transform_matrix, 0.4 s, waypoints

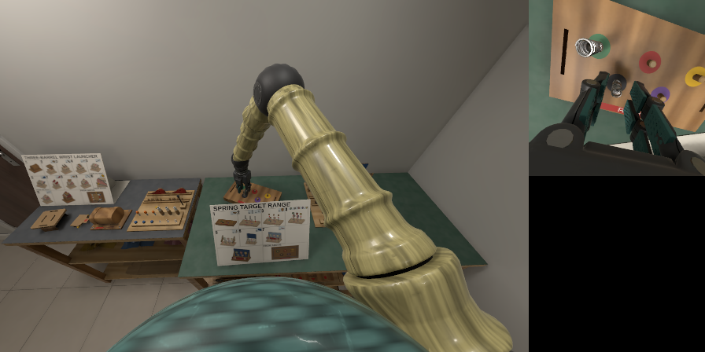R 794 59 888, 0 0 -100, -46 -89 0, 34. Base. Camera 132 -6 1665, 70 -5 -71, -8 -100 0
matrix: 0.889 -0.457 0.001 0.794 -0.457 -0.889 0.001 0.059 0.000 -0.001 -1.000 0.888; gripper: 0.034
base: 0.000 0.000 0.000

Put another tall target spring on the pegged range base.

matrix: 0.911 -0.413 -0.002 0.788 -0.413 -0.911 0.002 0.022 -0.003 -0.001 -1.000 0.962
